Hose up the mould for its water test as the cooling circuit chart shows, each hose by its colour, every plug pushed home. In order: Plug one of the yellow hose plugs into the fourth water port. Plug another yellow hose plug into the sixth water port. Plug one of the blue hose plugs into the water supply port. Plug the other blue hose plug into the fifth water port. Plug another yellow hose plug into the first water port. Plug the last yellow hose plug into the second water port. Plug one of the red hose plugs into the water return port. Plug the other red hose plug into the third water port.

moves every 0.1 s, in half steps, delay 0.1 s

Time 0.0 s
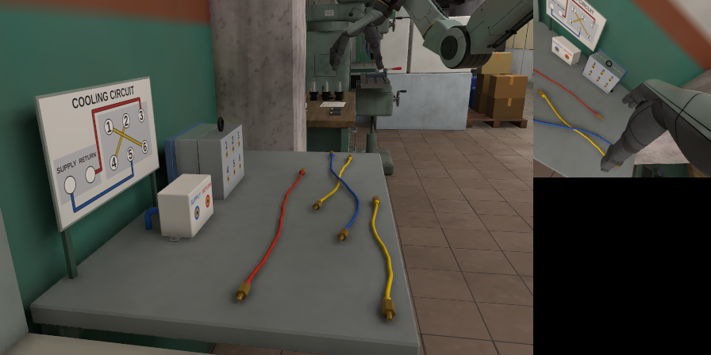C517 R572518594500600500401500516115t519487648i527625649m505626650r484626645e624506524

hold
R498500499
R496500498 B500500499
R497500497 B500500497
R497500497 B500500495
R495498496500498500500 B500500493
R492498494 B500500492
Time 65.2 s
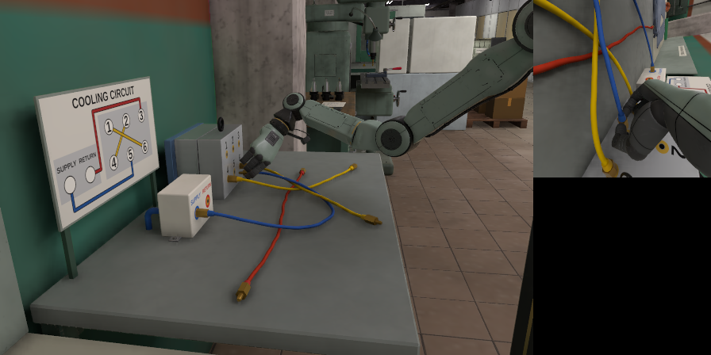C517 R483597571434572523481514403005t523538629i525570631m508555575r487552566e589563534

R488500502
R490500502499498502500t501511496i502489494r500500501
R490498502501498503500t501513495i502487493
R490498502502500505500t502515493i503485491
R490500502502498510500t502517492i503483490
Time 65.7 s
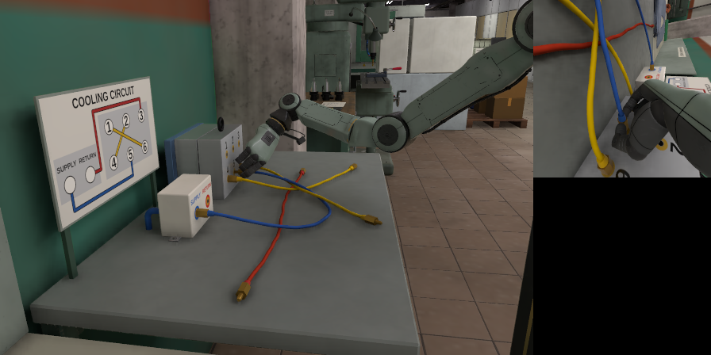C517 R479597571432570523482514403005t523538629i524570631m508555575r487552567e587560536

R492500503503496514500t502519491i503482489
R493498501501496513500t501520490i500481488
R488498502502498510500i501481488
R485496504
R484496506501500503500
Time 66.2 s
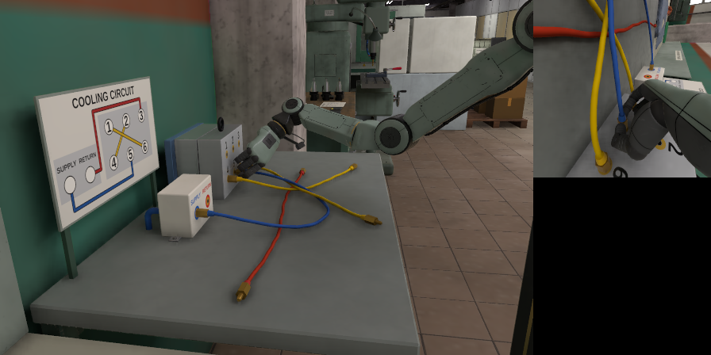C517 R477597572425563522483514403005t523538629i525570631m508555575r487552567e588562535

R481492509
R476494511
R470494513
R482494512
R499496506
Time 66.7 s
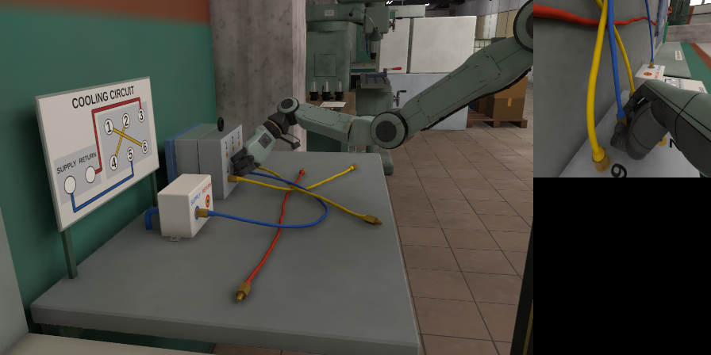C517 R474596572425562522484514402005t525539628i524571631m508555575r486552567e585558537

R503496503
hold
R501496503500500500500
hold
Rt500518491i504482489
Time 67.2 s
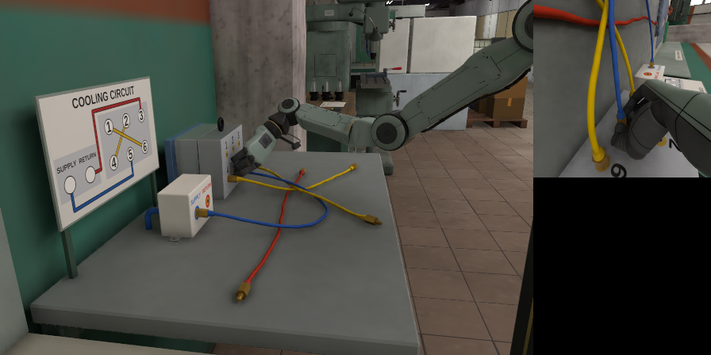C517 R474596572425562522483514402005t525539629i524571631m508555575r487552567e586559536

R501498503t500508497i502491496
R502500501t500499500i500499500
R504500500i500501500
R504498500t500499500
R504496500t500499499i500501499
R504490500t500498499i500501499
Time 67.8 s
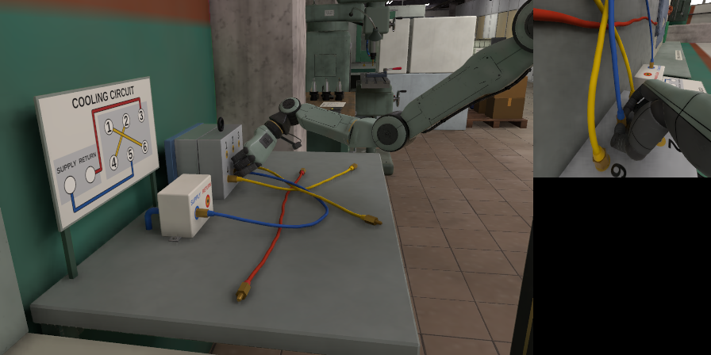C517 R475596572425562522483514403007t524537629i524573632m508555575r487552567e587559536

R510484498t500494500i499506499m500499502r500499502
R514478497t499492501i499511499m500498508r500498506
R519470495t499490501i499512499m500498509
R527462494t498490500i499510499m500498509r500499506
R538454492t498494500i499505500m499500507r500499506
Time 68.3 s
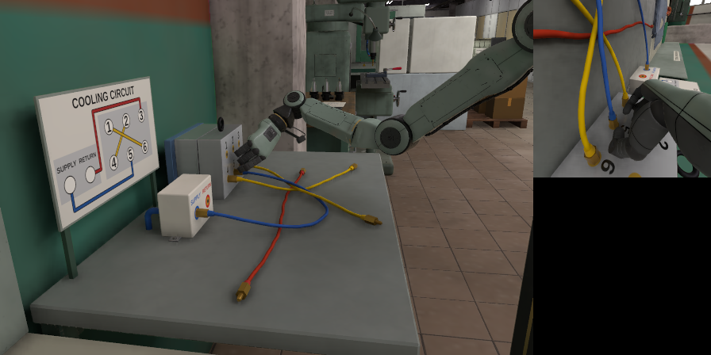C517 R479590572425562523483515403022t524528629i523585630m508552583r487550573e589562535

R548448490t499499500r500499505
R555450489r500499504
R559456488t500501500m500500501r500499502
R559460488
R552466490
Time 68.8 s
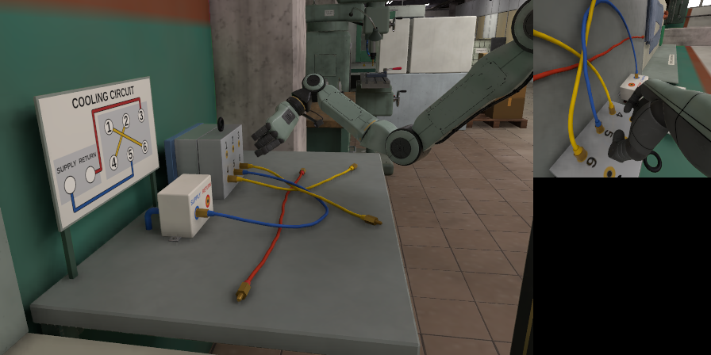C517 R493577568425562523483515403026t522525629i522588630m508552589r487549579e596569534

R544476493
R535480493
R527486494
R517490496
R510494498
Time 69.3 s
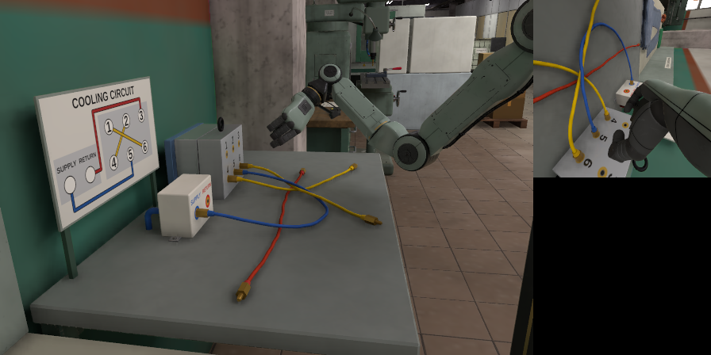C517 R504571566425562522483515403026t522525629i522588630m508552589r487548580e601572533

R504496500
hold
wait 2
R500494500
R500480500e500482500
R500464500e500464500
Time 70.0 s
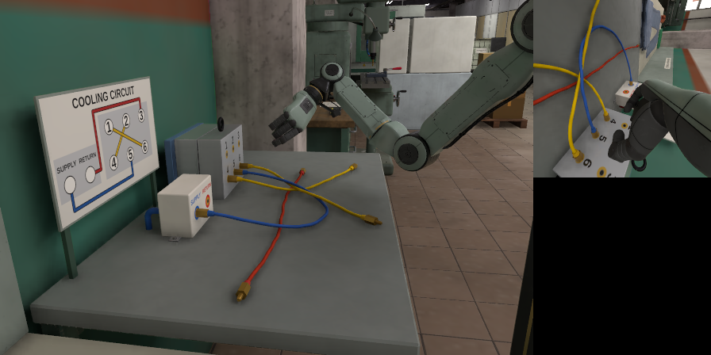C517 R505569566425562522483514403026t522525629i522588630m508552589r487548580e601572533

R500452500e500456500
R501450498e499456502
R500456500e500458500
R500460500e500460500
R500460500e500462500
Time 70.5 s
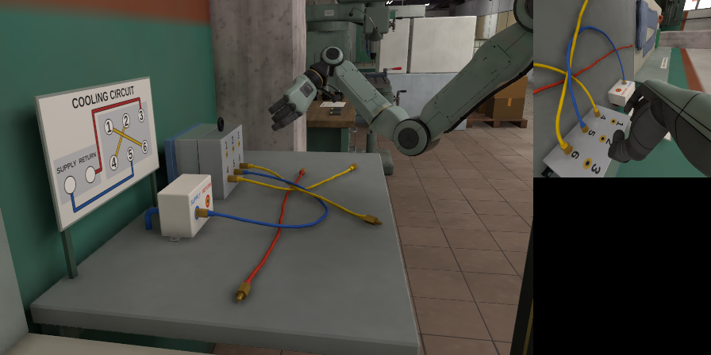C517 R505557566425562522483514403026t522525629i522588630m508552589r487548580e601561533

R500464500e503464499
R500478500e506468496
hold
hold
hold
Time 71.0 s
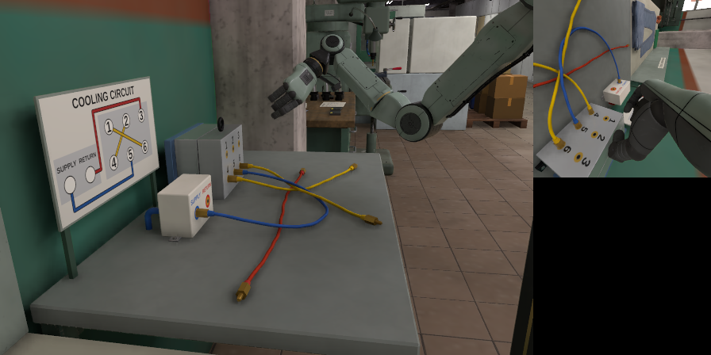C517 R505550566425562522483514403026t522525629i522588630m508552589r487548580e601552533

hold
hold
R508504491
R517510481500502500500
R523518471502504501500
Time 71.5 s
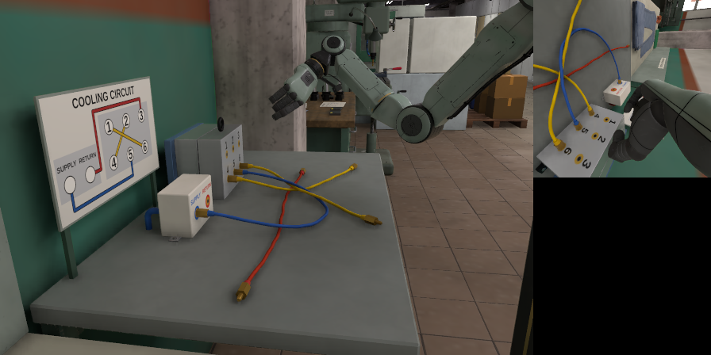C517 R506551565425562522483514403026t522525629i522588630m508552589r487548580e602553532

R530524461503508499500
R540532447503514497500
R547536437503520497500
R552540429500524496500
R556544426494526493500
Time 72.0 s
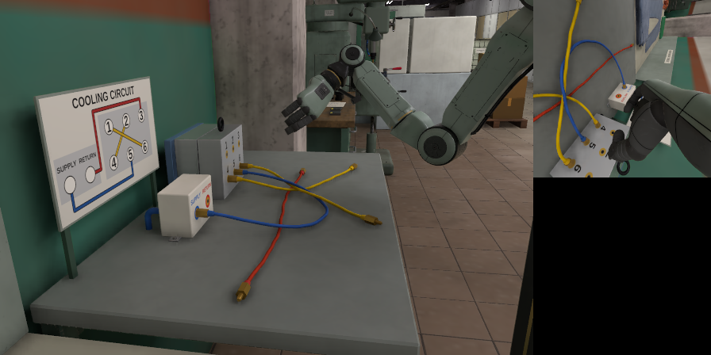C517 R517559551430563534470517406026t522525629i522588630m508552589r487548580e612565519

R556544426489524491500
R552544429484524487500
R550540434479522482500
R545536441476518479500
R540532447475516476500
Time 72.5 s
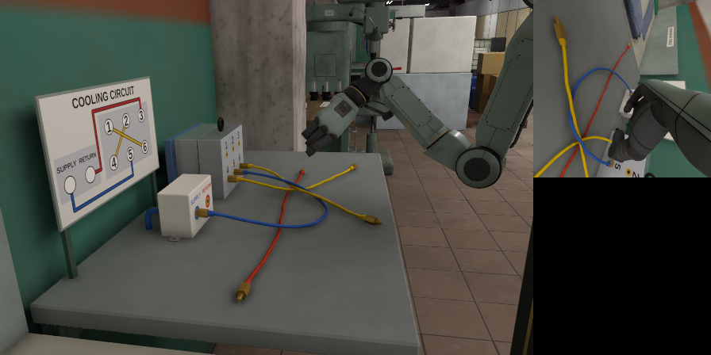C517 R532572532447575539451510414026t522525629i522588630m508552589r487548580e629574500

R535528454475514476500
R531526459475512476500
R530524461475512476500
R528524464473512476500
R527522468473510476500
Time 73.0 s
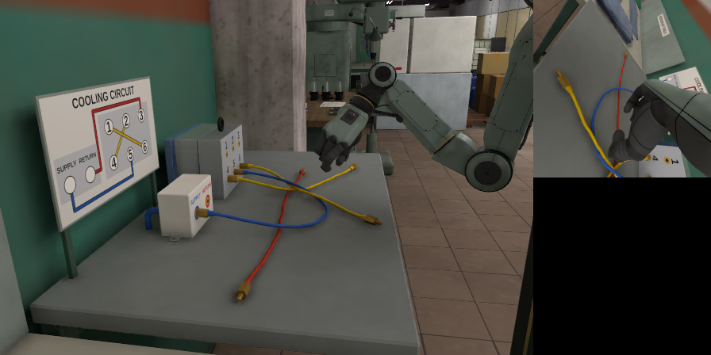C517 R543580519470592524441502420026t522525629i522588630m508552589r487548580e633575496

R524520469475510476500
R522520468476510475500
R523520471474510474500
R523520473474510474500
R523522473476510475500
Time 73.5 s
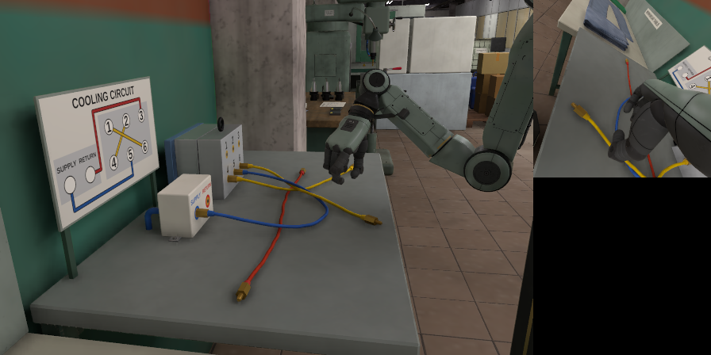C517 R550586509495600502433499426026t522525629i522588630m508552589r487548580e632575496

R521522472475510476500
R520520474477510477500
R520522474479510478500
R523526471482508481500
R525530472485506485500
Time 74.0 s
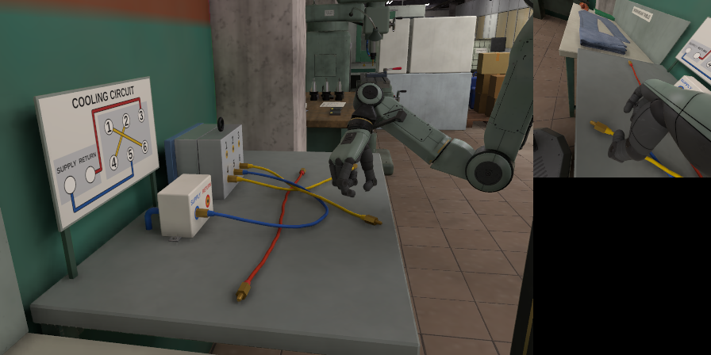C517 R557593500517597480426499433026t522525629i522588630m508552589r487548580e633575496

R521534476491504492500
R514536482495502496500
R508528491
R503518497
R500510500
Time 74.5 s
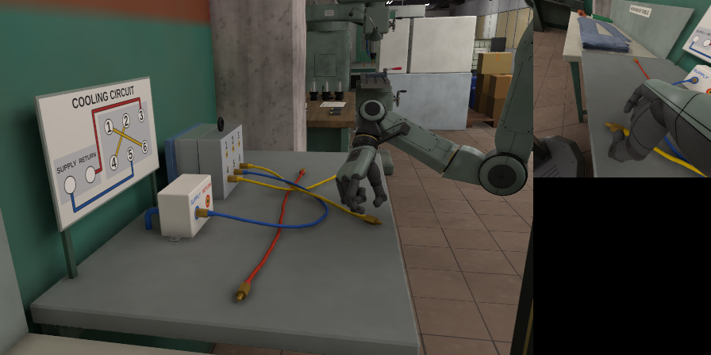C517 R562601495522594474424500435026t522525629i522588630m508552589r487548580e639576492

hold
R500502500
hold
hold
hold
R502514501503500497500t500504500i500496500
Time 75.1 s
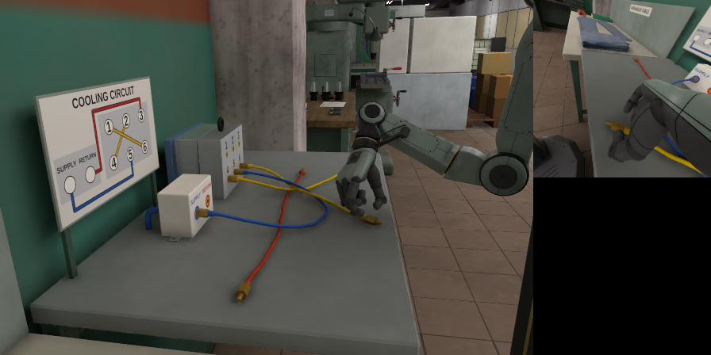C517 R562602495522594474424500435026t522525629i522588630m508552589r487548580e639576492

R504530502504500495500t500505500i501495500
R502534501i501495500
R502528501501500498500t500503500i501495500
R502516501503500499500i500495500
R501508498t500502500i500495500
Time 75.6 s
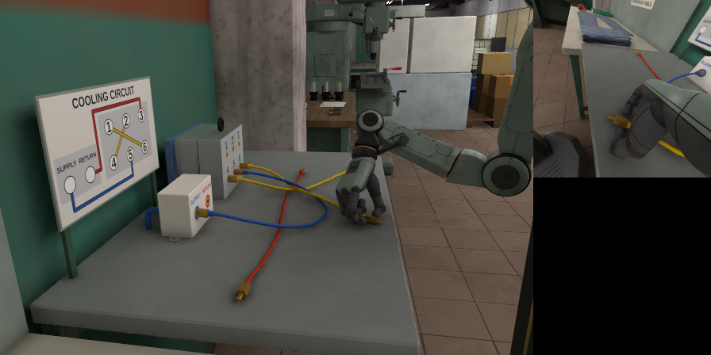C517 R562608495524594475424503435019t522529629i523583630m508552589r487548580e640576491

Rt500502499i500495500
Rt500503500i501496501
R502502501t500503500i501496501
Rt500504500i500496500m500500501
Rt500504500i500495500
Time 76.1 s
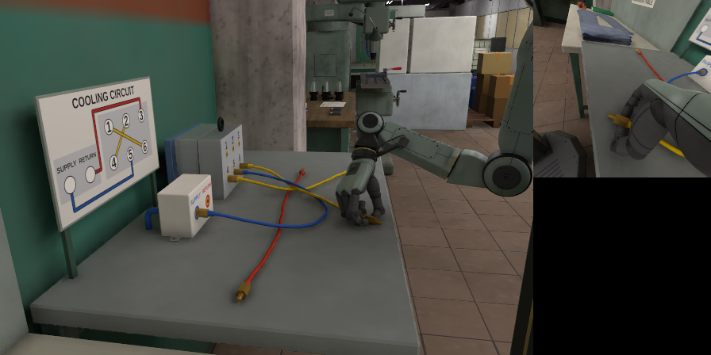C517 R562609495524594476424503435011t522533629i524575630m508552589r487548580e641576491

R502500501t500504500i500495500
Rt500502499i500498499
Rt501509495i502491495m500500497r500500497
R500500500t502516492i503485491m500500496r500500496
Rt502514493i503487493
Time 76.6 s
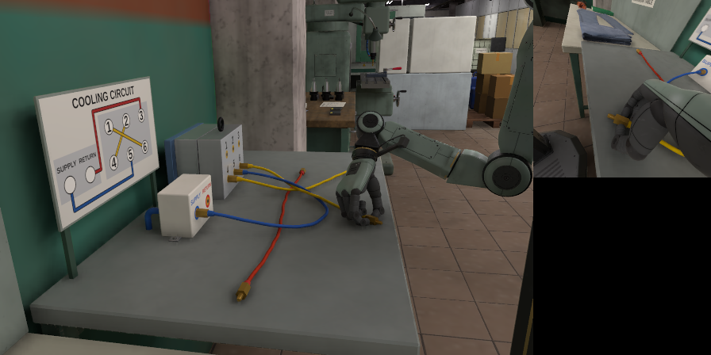C517 R562609495525594476424504435006t522536628i524572630m508552589r487548579e641576491

Rt501512496i502490496m500500496r500500496
Rt501509497i501494499m500500496
Rr500500497
R499492502m500500496r500501497
R498484504m500500496r500501497
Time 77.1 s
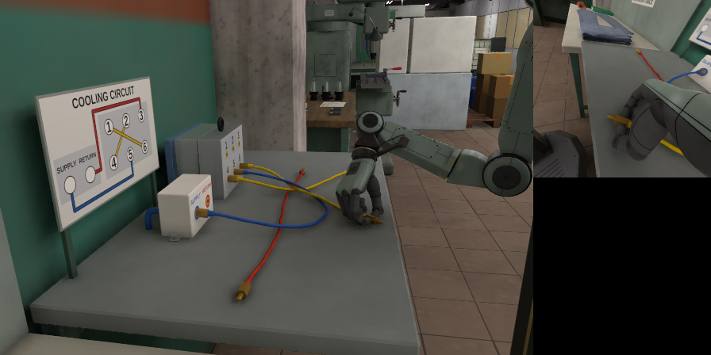C517 R562609495525594476424504435005t522537629i525570629m508552583r487548573e641576491

R492472508500502500500
R485460511500504500500i501493497m500500497r500501497
R477456518500512500500t502510495m500501497
R469462526500524500500i501492497r500501498
R468472530500532500500t502512494i501491496m500502498r500502499
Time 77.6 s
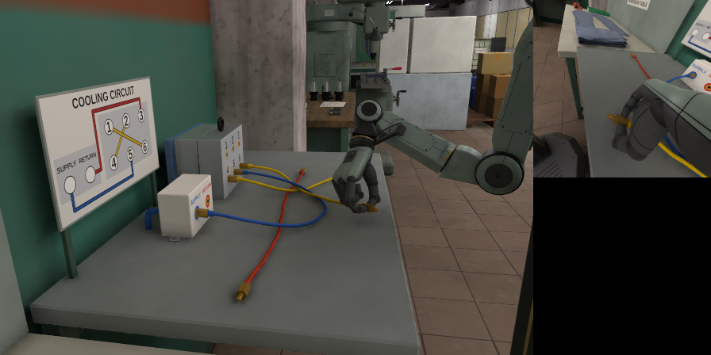C517 R560602497524594476422504437005t522537629i525570630m508552578r487550569e637576494

R468482530500534500500t501509496i501493497
R468486530499536502500
R468488528499536502500
R470488529500536500500
R470488530502538501500
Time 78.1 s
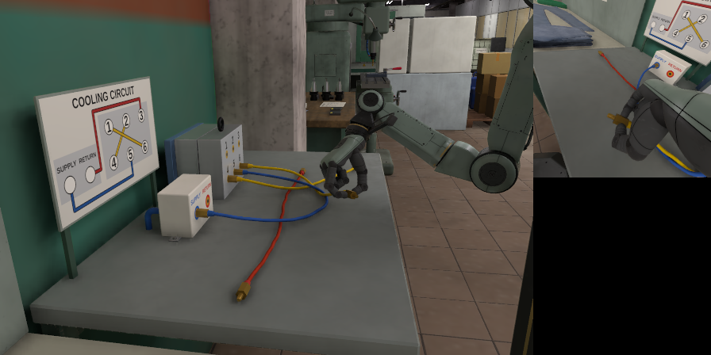C517 R550595506514594469405503468006t522538629i524570630m508554575r487552568e635576495

R468488528501536503500
R469488526501536503500
R468488528502538501500
R468488528502538501500
R468488528502536501500
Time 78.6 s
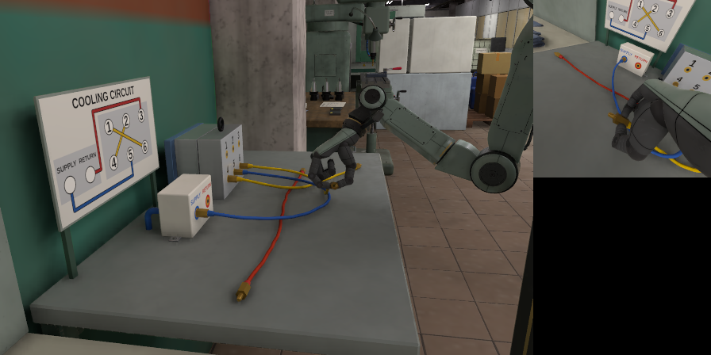C517 R540592513501594466400503503005t522538629i524570630m508554575r487552568e635576495

R471488527502536501500
R471488527502536501500
R469488526502536501500t501510495i501492496
R467486525502536501500t502512494i502490495
R467486527502538501500t502514493i502488494
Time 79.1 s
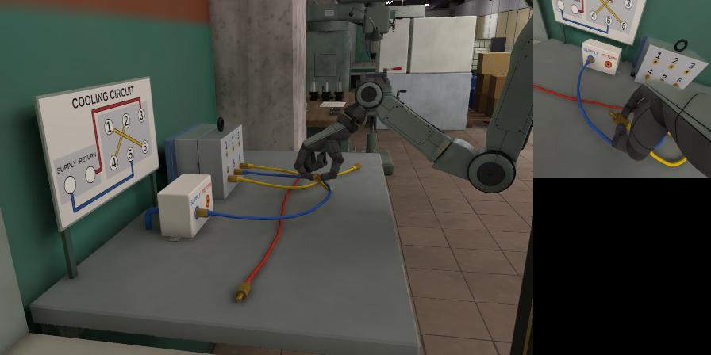C517 R531588521490594468407502538005t523538628i524570630m508554575r487552568e633575495

R467488525502538501500t502516492i503487493
R469488526502536501500t502517491i503485492
R469486526502536501500t502518491i503484491
R467486525502536501500
R467488525502536501500t501520490i502482490
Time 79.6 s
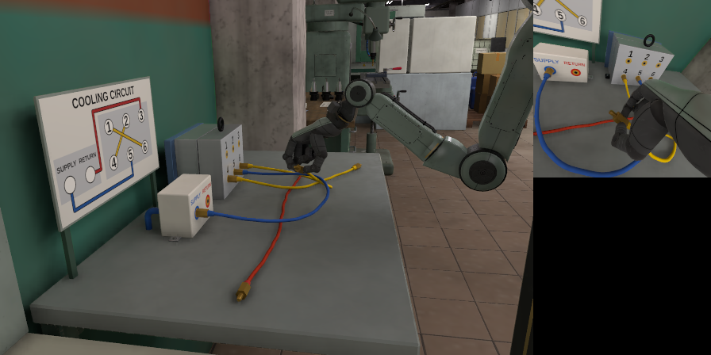C517 R522585529479594475427502568004t524539628i526570630m508554575r487552568e627574496

R467488525502536501500t502519491
R469488526502536501500
R467486525502536501500
R467486525502536501500
R467488525503536499500
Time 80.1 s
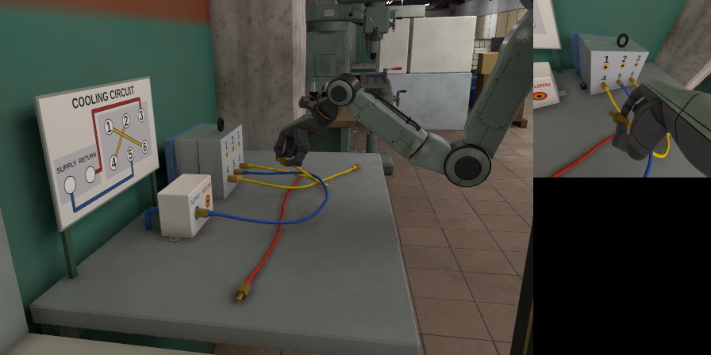C517 R512581537471594484455501589004t523539628i526570630m508554575r487552568e617571497

R466488524501536498500
R466488524501536498500
R466488524502536501500
R466490523502536501500
R463494521501536498500
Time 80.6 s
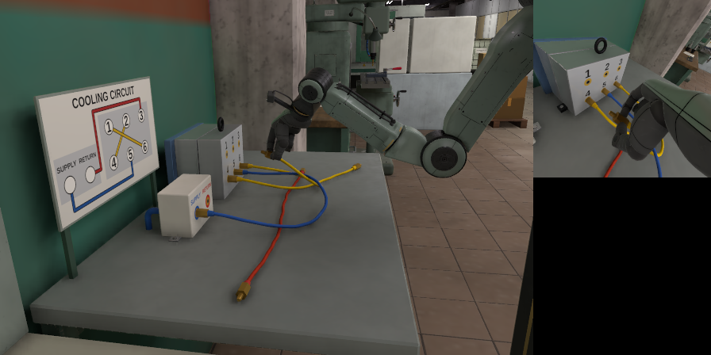C517 R502578544467594496489501599004t523539628i526570630m508554575r487552568e602565498

R460496522501534498500
R456498522503528499500
R449502524502520501500
R450504520500512500500
R456508516
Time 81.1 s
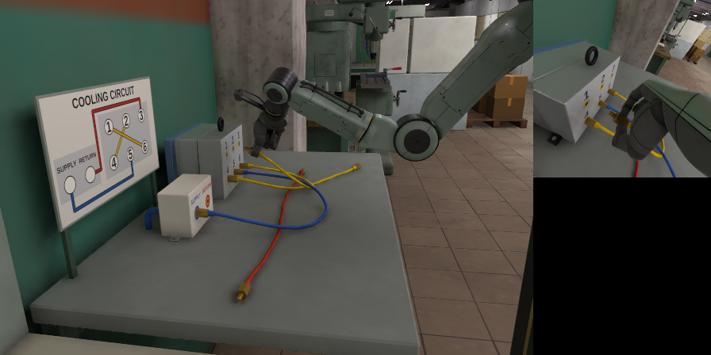C517 R490578551468595506518500598004t523539628i526570630m508554575r487552568e586554500

R467508510
R481506505
R490504502
R496502500
Rt504517493i502483491r500500499
